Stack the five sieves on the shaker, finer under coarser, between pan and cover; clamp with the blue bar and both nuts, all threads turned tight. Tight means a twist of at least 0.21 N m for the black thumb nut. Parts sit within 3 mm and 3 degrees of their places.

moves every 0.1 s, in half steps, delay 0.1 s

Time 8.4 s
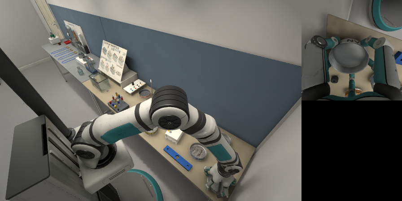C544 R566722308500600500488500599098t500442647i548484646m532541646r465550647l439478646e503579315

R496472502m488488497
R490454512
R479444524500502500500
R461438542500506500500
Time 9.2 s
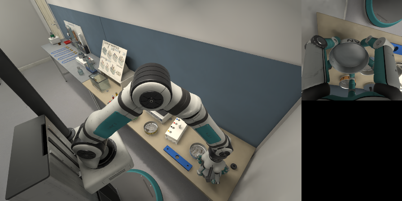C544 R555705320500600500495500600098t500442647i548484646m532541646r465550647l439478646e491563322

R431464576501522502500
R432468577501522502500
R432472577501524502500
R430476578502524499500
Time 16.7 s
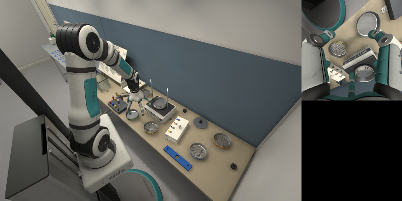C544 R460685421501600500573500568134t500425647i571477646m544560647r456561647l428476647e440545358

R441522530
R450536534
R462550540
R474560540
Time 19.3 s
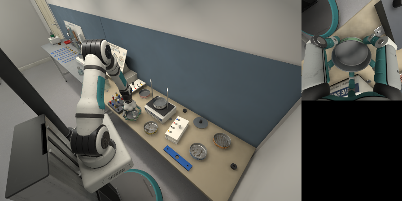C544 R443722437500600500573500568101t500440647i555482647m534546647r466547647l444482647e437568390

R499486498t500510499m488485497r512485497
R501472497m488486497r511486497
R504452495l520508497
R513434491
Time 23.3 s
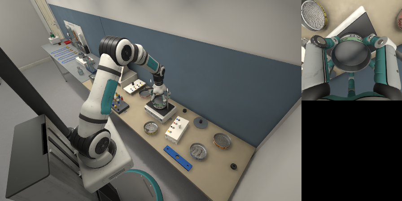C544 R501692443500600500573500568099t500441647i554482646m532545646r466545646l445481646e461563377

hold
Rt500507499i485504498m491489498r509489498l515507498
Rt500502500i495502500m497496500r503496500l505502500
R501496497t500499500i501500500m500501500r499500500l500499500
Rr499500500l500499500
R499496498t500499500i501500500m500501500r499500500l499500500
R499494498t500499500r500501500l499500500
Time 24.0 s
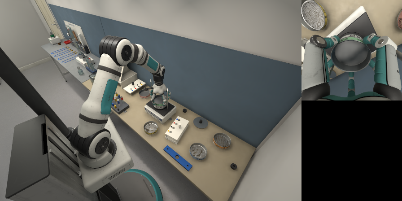C544 R501692443500600500573500568102t500439647i556481647m533547647r465546647l443480647e461563377

R499492498t500497500i503499500m502502500r499502500l497499500
R498484496t500494500i508498500m505507500r496507500l494498500
R497476495t500491500i510497500m507509500r494509500l491498500
R490464489t500490500i511497500m508510500r493511500l490498500
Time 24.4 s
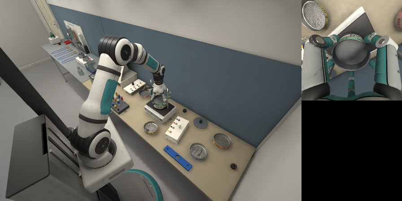C544 R501690443500600500573500568111t500435647i560480647m536551647r463550647l439479647e460562376

R480458479t500491500i509497500m507508500r494509500l491498500
R459464460t500495500
R441478445
R431488448r500501500
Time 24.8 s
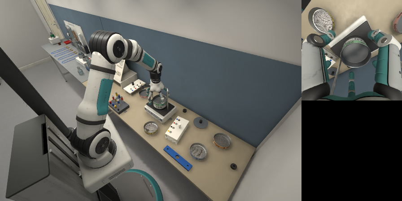C544 R493683435500600500573500568133t500425647i571477647m544560647r456560647l429477647e454553368

R431494461
R433498483
R432500503500496500500
R428502526500494500500
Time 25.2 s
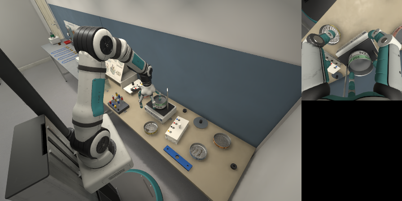C544 R478682432501600500572500569134t500425647i571477647m544560647r456561647l429477647e447549364

R426504544498494501500
R434506560499494503500
R449508571501492502500
R462512580503492501500
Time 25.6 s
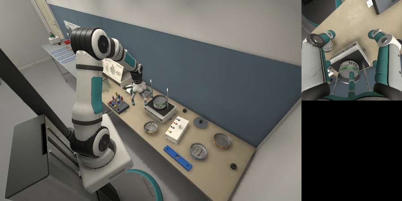C544 R465683442500600499569500572134t500425647i571477647m544560647r456561647l429477647e443551369

R474516590500492500500
R487522597500492500500
R496526603503492501500
R507532602503492501500
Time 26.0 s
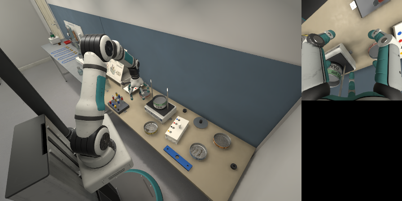C544 R460688462500600499565501576134t500425647i571477647m544560647r456561647l429477647e442561382

R512536599503492501500
R520544597502492499500
R525548593502490499500
R524552582
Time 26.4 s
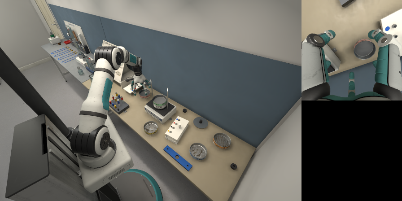C544 R464697484500600499560501580134t500425647i571477647m544560647r456561647l429477647e444579397

R521550568503496501500
R514540540
R508526516502498499500
R503512505
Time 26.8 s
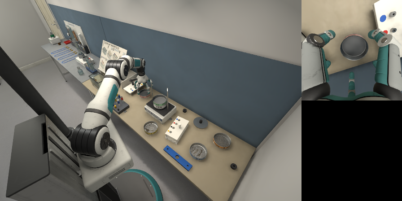C544 R468708497500600499557501582134t500425647i571477647m544560647r456561647l429477647e447602406

hold
R499500498
hold
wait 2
R497512499500494500500t500504500i497501500m498498500r502498500l503501500
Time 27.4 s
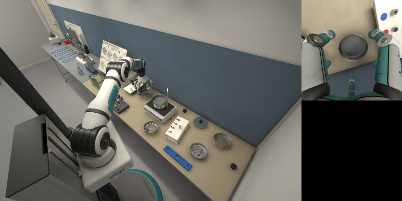C544 R468708498500600500557500582134t500425647i571477647m544560647r456561647l429477647e447603407

R496530500500488500500t500507500i494502500m496495500r504495500l506502500
R496546500500486500500t500510500i491503500m494493500r505492500l509503500
R496548500502488499500t500510500i490503500m493491500r506491500l511504500
R497540499502492499500i489503500m493491500r506491500l511504500
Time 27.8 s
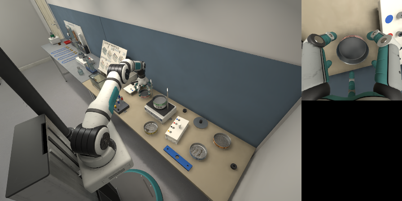C544 R467715498500600499551501586123t500432647i566479647m541556647r459556647l434478647e447608408

R499528498t500505500i489504500m493491500r507491500l511504500
R499514498t500504500i496502500m497496500r503496500l505501500
R498504496t500505500i496502500m500500499r499501500l500500499
Rt500507500i501500500m501501500l499500500
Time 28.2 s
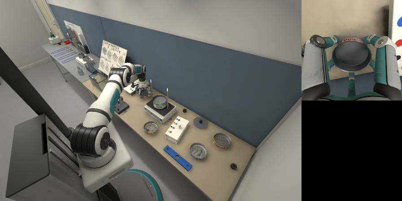C544 R467721499500600500548500588103t500440647i556482647m535548647r465548647l444481647e447614409

Rt500498500i494502500m496495500r504495500l506502500
Rt500502500i487504499m491487499r509487499l515505499
Rt500507499i480506497m486481497r514481497l521507497
R501496497t500509499l520507497
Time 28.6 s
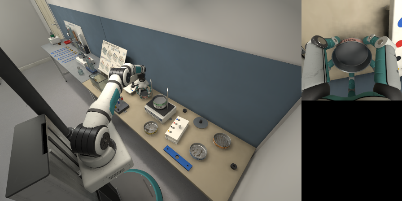C544 R467722499500600500548500588102t500441647i554482647m534547647r465548647l445481647e447614409

R501484497i480508497l520508497
R500470496i481508496m488485497
R495450487
R491438473500502500500
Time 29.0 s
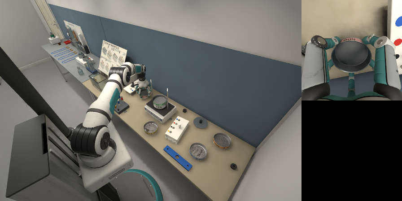C544 R467719499500600500548500588099t500442647i554481647m534545647r466546647l445481647e447611408

R487430453500504500500
R483430432500508500500
R481432418500510500500
R479436410498512501500
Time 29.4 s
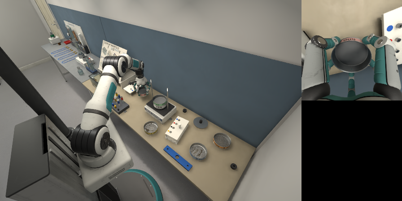C544 R465706490500600500551500586099t500442647i554481647m534545647r466546647l445481647e446591403

R483442405498514501500
R488446403498514501500
R496452399498512501500
R499456397498512501500
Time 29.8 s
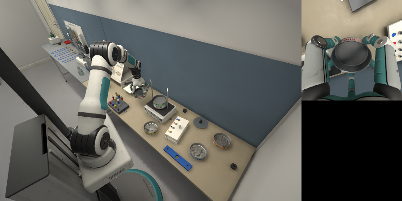C544 R461694470500600500559500581099t500442647i554481647m534545647r466546647l445481647e443569390

R507462400500512500500
R515464407500512500500
R526468415498512501500
R537470423498510501500
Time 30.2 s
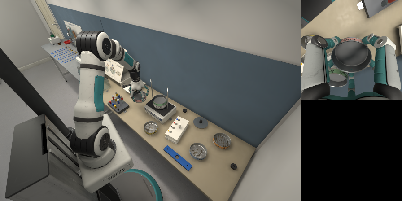C544 R463686449500600501566499575099t500442647i554481647m534545647r466546647l445481647e443555375

R550472432497510499500
R561474440497510499500
R568478456
R569482472500504500500
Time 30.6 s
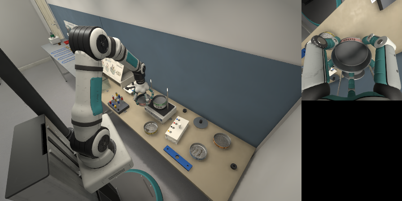C544 R475680433500600500572500569099t500442647i554481647m534545647r466546647l445481647e446548363

R568486492i481509497m487485497
R565492509
R565498530
R560500539
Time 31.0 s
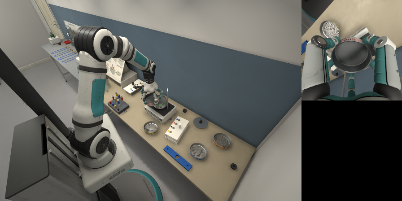C544 R488678433500600500573500568099t500442647i554482647m534545647r465546647l445481647e450550364

R544500534
R524500521
R509498509
R503496501
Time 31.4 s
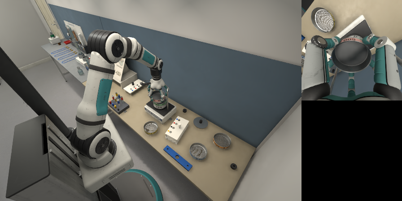C544 R498678440500600500573500569099t500442647i554482647m534546647r465546647l445481647e456555369

R502498499
hold
hold
hold
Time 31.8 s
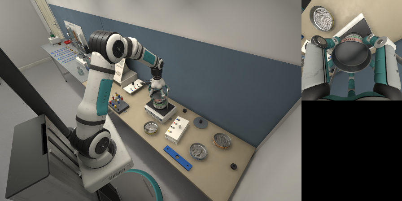C544 R498678441500600500573500569099t500442647i554482647m534545647r465546647l445481647e456555370

R498496496
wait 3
R504500503l520509497
R508504507
R509512509
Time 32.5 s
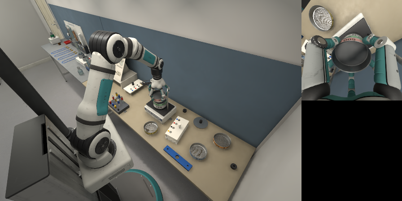C544 R499679441500600500573500569099t500442647i554482647m534546647r465546647l445481647e456556370

R508518507
R505520502
R502518499
R499514498
